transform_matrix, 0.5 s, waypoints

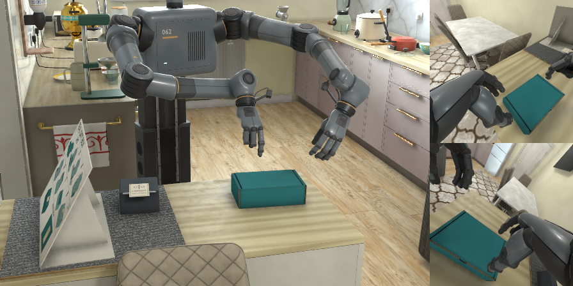R 527 62 1049, 0 1 -100, 95 -31 0, 45, tips 17 3 125, 27 84 125, 6 44 75, -13 40 67. L 639 222 1063, -47 -31 -83, -79 56 23, 51, tips 17 -13 124, 27 -80 125, 6 -81 125, -16 -80 121. Base. Camera 1988 -835 1686, -84 43 -34, 46 89 0
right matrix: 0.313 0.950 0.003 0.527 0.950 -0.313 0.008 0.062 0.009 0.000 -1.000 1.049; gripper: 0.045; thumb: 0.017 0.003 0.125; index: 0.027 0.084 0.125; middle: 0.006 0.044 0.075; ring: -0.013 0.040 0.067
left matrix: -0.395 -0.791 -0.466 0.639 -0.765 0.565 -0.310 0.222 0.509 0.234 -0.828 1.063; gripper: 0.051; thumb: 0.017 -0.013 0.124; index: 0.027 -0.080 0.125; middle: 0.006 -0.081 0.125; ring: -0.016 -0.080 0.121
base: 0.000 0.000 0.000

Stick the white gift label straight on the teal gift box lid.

right matrix: 0.312 0.945 -0.100 0.525 0.950 -0.311 0.033 -0.055 0.000 -0.105 -0.994 1.065; gripper: 0.026; thumb: 0.017 0.017 0.124; index: 0.025 0.073 0.125; ring: -0.013 0.040 0.066
left matrix: -0.698 -0.594 -0.401 0.637 -0.567 0.800 -0.197 0.213 0.438 0.090 -0.895 1.049; gripper: 0.024; thumb: 0.017 -0.025 0.124; index: 0.025 -0.066 0.125; middle: 0.006 -0.066 0.125; ring: -0.015 -0.067 0.121
